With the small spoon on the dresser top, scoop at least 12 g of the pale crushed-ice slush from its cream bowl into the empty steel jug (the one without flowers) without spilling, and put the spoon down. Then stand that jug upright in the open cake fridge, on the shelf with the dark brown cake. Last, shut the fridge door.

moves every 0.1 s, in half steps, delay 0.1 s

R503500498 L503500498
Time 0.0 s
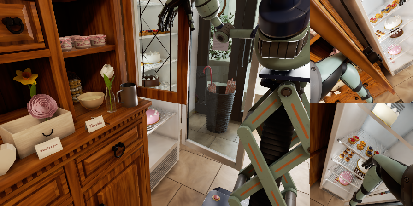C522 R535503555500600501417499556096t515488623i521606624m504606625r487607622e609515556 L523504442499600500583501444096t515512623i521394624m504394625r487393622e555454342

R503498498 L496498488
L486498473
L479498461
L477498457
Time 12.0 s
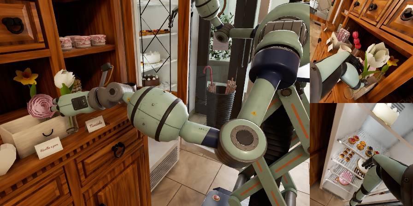C522 R535503554500600501417499556096t515488623i521606624m504606625r487607622e609515556 L428558391443537573579500561021t516472624i524437625m507437625r490457556e550563337

L504524499
L504510499
L503500498t500483495
hold
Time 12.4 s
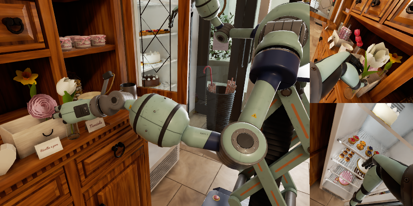C522 R535503555500600501417499556096t515488623i521606624m504606625r487607622e609515556 L428562392443537573579500562021t516472624i524437625m507437625r490457556e551566338

hold
hold
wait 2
L506496498
hold
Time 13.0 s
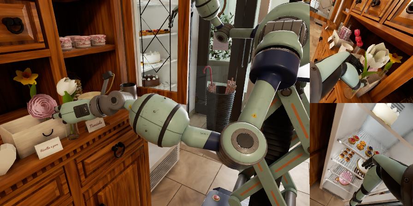C522 R535503555500600501417499556096t515488623i521606624m504606625r487607622e609515556 L428562391443538573579500562021t515472624i524437625m507436625r490457556e551566338

hold
hold
L503500498499500498500
L503500498494500495500
L503502498494500495500
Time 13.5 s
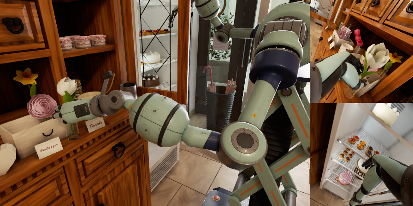C522 R535503555500600501417499556096t515488623i521606624m504606625r487607622e609515556 L428562392443539573579500562021t515472624i524437625m507436625r490457556e551565338

L505506497496500498500
L505510497
L503510498
R503500498 L504496499
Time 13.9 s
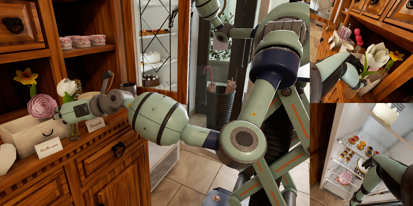C522 R535503555500600501417499556096t515488623i521606624m504606625r487607622e609515556 L428563391444542571579501561021t516472624i524437625m507436625r490457556e551564338

hold
hold
R503498498
hold
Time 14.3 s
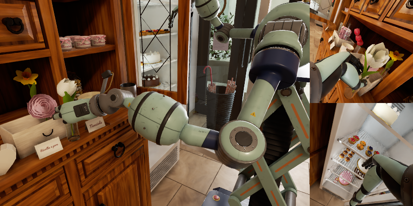C522 R535503555500600501417500556096t515488623i521606624m504606625r487607622e609515556 L428563392444542571579500561021t515472624i524437625m507436625r490457556e550564338

hold
L505498497t501490498i499505499m500505499
Lt500498500i500501500m500501500
Lt500501500i500499500m500499500
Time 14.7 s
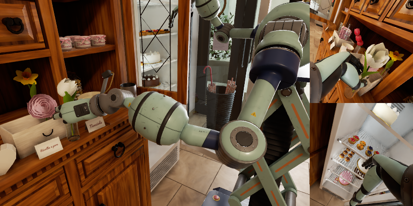C522 R536503555500600501417499556096t515488623i521606624m504606625r487607622e609515556 L429563392444542571579500561021t515473624i524437625m507436626r490457556e550564338

hold
Lt500500499i500499500m500499500
Lt500501500i500499500m500499500
Lt500504500i500496500m500496500
R503498498 Lt500507500i500492500m500492500r500502504
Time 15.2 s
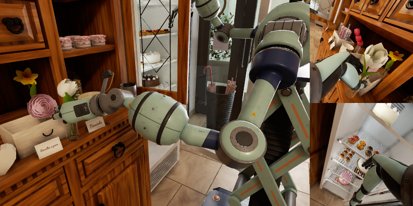C522 R536503555500600501417499556096t515488623i521606624m504606625r487607622e609515556 L428563392444542571579501561026t515475624i524434625m507434626r490457556e550564338

Lt500509500i500490500m500489500r500503506
Lt500510500i500489500m500488500r500502507
Lt500510500i500489500m500489500r500501505
Lr500500504
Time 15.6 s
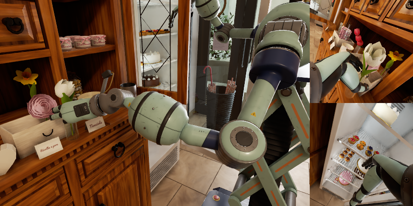C522 R536503555500600501417499556096t515488623i521606624m504606625r487607622e609515556 L428563392444542571579501561050t515486624i524422625m507421626r490460563e550564338

hold
hold
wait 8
L505498494
L514498485
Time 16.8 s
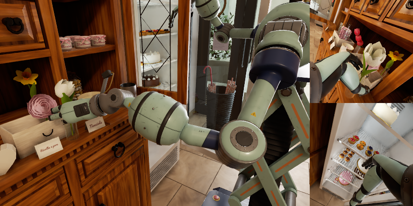C522 R536503555500600501417499556096t515488623i521606624m504606625r487607622e609515556 L428563392444542571579500561060t515491624i524416625m507416626r490460566e550564338

L523496474
L534496461
L543494464500504500500t500502500i499498500m499498500
L551492493499510498500t500505500i499494500m499494500
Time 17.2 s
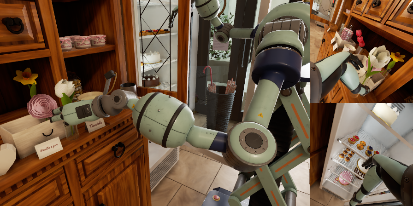C522 R535503555500600501417499556096t515488623i521606624m504606625r487607622e609515556 L432563387444542571579501562060t515491624i524416625m507416626r490460566e555564334

L557486525497518495500t500508500i500491500m500491500e504476478
L564484555494524495500t500510500i500490500m500490500e493468480
L567482573492528496500t500510500i500491500m500491500e484466484
L564482580492528496500e474466491
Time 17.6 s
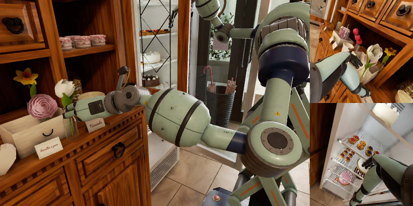C522 R536503555500600501417499556096t515488623i521606624m504606625r487607622e609515556 L445560391454546576586500551078t515499624i524407626m506407626r490460566e561560327

L559484583494528495500
L547484590492526496500
L534486596490524497500
L528486598492522499500
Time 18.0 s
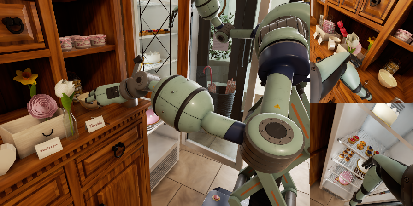C522 R536503555500600501417499556096t515488623i521606624m504606625r487607622e609515556 L457557411471552581594500533090t515506624i524401626m506401626r490460566e557554325

L528486598493520497500
L528486598490522497500
L528486598492522499500
L526488595493518500500
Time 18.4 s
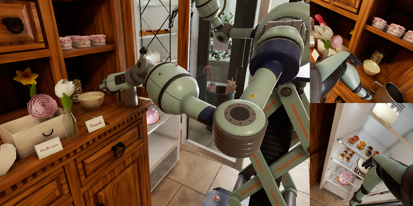C522 R535503555500600501417499556096t515488623i521606624m504606625r487607622e610515556 L463555434486558580598500518090t515506624i524401626m506401626r490460566e544549332

L521494588494514499500
L513504577497508500500
L508512563500504500500e470536578
L505512545
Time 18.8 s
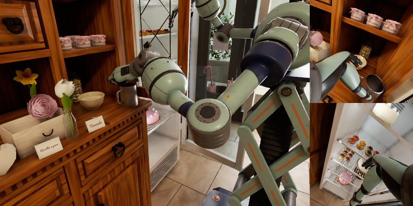C522 R536503555500600501417499556096t515488623i521606624m504606625r487607622e610515556 L467555453494562579600500507090t515506624i524401626m506401626r490460566e534555347

L503508525
L504504509
hold
hold
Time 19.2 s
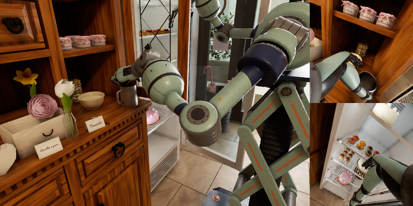C522 R536503555500600501417499556096t515488623i521606624m504606625r487607622e610515556 L468557460495562579600500507090t515506624i524401626m506401626r490460566e532558353

hold
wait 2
L501500494
hold
hold
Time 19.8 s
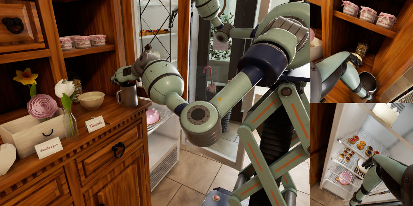C522 R536503555500600501417499556096t515488623i521606624m504606625r487607622e610515556 L468557460495561579600500507090t515506624i524401626m506401626r490460566e532558353

hold
L502506506
L502518513
L501526519
L502530520
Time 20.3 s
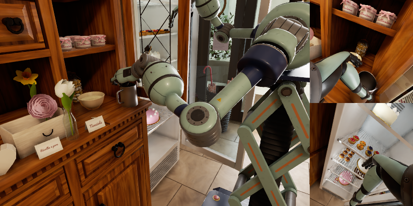C522 R536503555500600501417499556096t515488623i521606624m504606625r487607622e610515556 L468559462495561579600500506090t515506624i524401626m506401626r490460566e533560354

L502528520
L500524514
L503518510
L502512506
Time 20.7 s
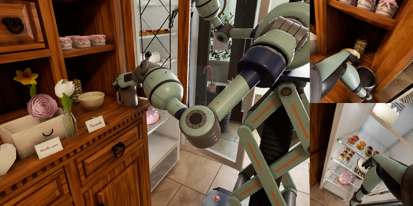C522 R536503555500600501417499556096t515488623i521606624m504606625r487607622e610515556 L467565466495561579600500507090t515506624i524401626m506401626r490460566e533564359

hold
L502500499
L503498498
hold
Lt500498500i500501500m500501500
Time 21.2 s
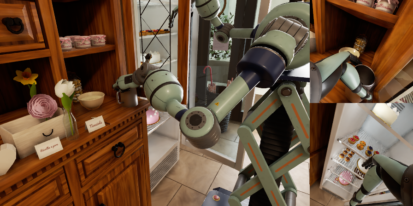C522 R536503555500600501417499556096t515488623i521606624m504606625r487607622e610515556 L467567467495561579600500507089t515505624i524401626m506401626r490460566e534565360

Lt500495500i500505500m500504500
Lt500495500
Lt500495500i500504500m500504500
Lt500495500i500504500m500504500
Lt500495500i500504500m500504500
Lt500495500i500504500m500505500
Lt500495500i500499500m500500499
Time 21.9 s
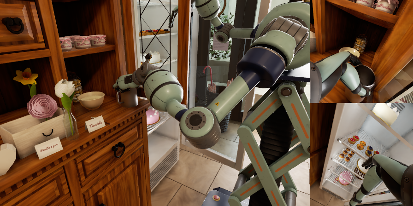C522 R536503555500600501417499556096t515488623i521606624m504606625r487607622e610515556 L467567467495561579600500507073t515496624i524409625m506408626r490460566e534565360

Li500502500m500502499
Lt501486500i500507500m500507499r500500498
Lt501477498i499513500m500513499r500500497
Lt501474498i499514500m500513499r500500497
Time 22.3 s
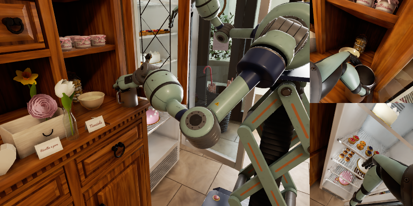C522 R536503555500600501417499556096t515488623i521606624m504606625r487607622e610515556 L467567467495561579600500507070t515494624i524410625m506409625r490460565e534565360

Lt501472497i499515500m500515499r500500497
Lr500500497
Lr500500497
Lr500499497
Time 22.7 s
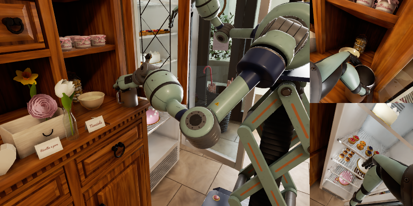C522 R536503555500600501417499556096t515488623i521606624m504606625r487607622e610515556 L467567467495561579600500507069t515494625i524411625m506410625r490460560e534565360

hold
L502498499500498500500r500499498
L498492497500496500500
L494488495500494500500
L483488493500486500500t502472497r500499499
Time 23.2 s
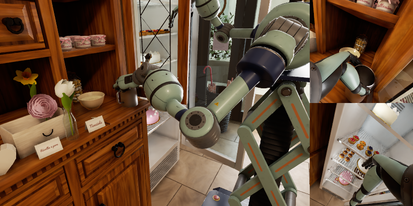C522 R536503555500600501417499556096t515488623i521606624m504606625r487607622e610515556 L467567467494562579600500508069t515494625i524411625m506410625r490458557e534565360

L474492491500476500500
L470494492501470502500
L469496495500470503500
L469496495498470501500e487510558
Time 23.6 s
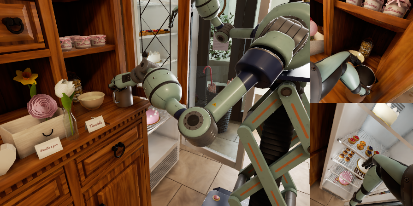C522 R535503555500600501417499556096t515488623i521606624m504606625r487607622e610515556 L460566466482561577597500524069t515494625i524411625m506410625r490457556e533567366

L471498494500470500500e486506556
L473500493500474500500
L475504493500480500500
L485506496500488500500
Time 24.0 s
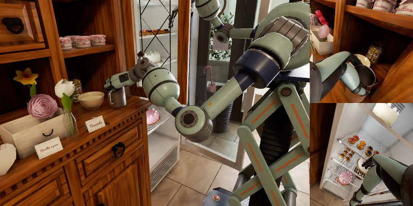C522 R535503555500600501417499556096t515488623i521606624m504606625r487607622e609515556 L453566465466562571590500544069t515494625i524411625m506410625r490457556e532569374

L495506496
L500502497
hold
hold
